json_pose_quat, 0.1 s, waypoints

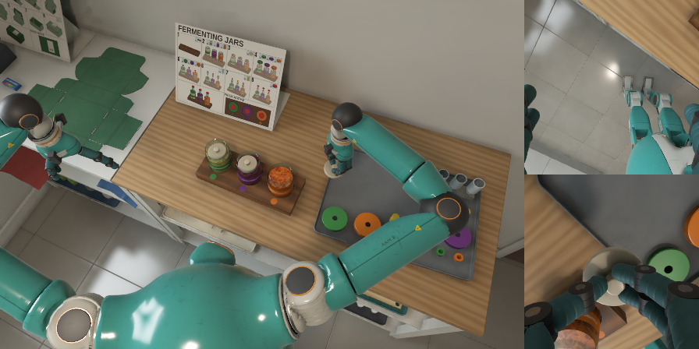R 406 -394 164, 0 0 -100, -93 -37 0, 5, tips 0 -12 145, 12 8 145, -12 13 146. L 397 272 341, 0 0 -100, 0 -100 0, 126, tips 0 75 145, 12 -74 147, -12 -74 147. Base. Camera -73 -181 1088, 46 1 -89, -11 -99 -7
{"right": {"position": [0.406, -0.394, 0.164], "rotation": [0.000, 0.827, -0.563, -0.001], "gripper": 0.005, "thumb": [0.000, -0.012, 0.145], "index": [0.012, 0.008, 0.145], "middle": [-0.012, 0.013, 0.146]}, "left": {"position": [0.397, 0.272, 0.341], "rotation": [0.001, -1.000, -0.001, 0.000], "gripper": 0.126, "thumb": [0.000, 0.075, 0.145], "index": [0.012, -0.074, 0.147], "middle": [-0.012, -0.074, 0.147]}, "base": [0.000, 0.000, 0.000]}

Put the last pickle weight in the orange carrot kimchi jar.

{"right": {"position": [0.410, -0.343, 0.180], "rotation": [0.002, 0.835, -0.551, -0.004], "gripper": 0.001, "thumb": [0.000, -0.002, 0.141], "index": [0.012, 0.003, 0.143], "middle": [-0.012, 0.000, 0.141]}, "left": {"rotation": [-0.001, -1.000, -0.001, 0.000]}}
